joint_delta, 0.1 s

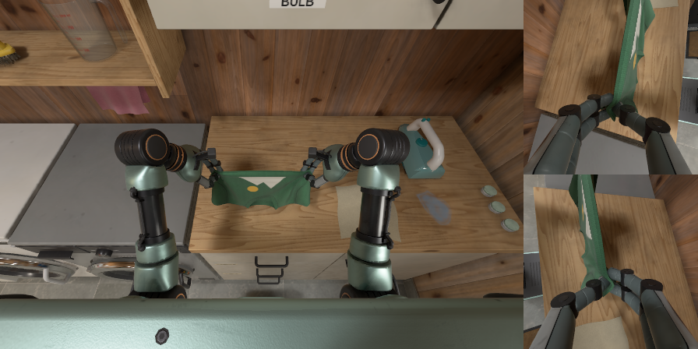R joints 7 -5 125 20 -109 15, 474 -131 1091, 33 40 -85, 94 -14 30, 0, tips 0 -9 145, 12 3 146, -12 3 145. L joints 6 -6 125 19 -109 14, 473 128 1091, 33 -40 -85, -94 -14 -30, 0, tips 0 9 145, 12 -4 146, -12 -5 146. Torso joints 871. Base. Head 0 57. Camera 124 0 1619, 54 0 -84, 0 -100 0

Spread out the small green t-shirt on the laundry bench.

R500501500501500500500t500531479i500476485m500476486 L500501500501500500500t500468479i500525485m500525485 B500500500 E500499
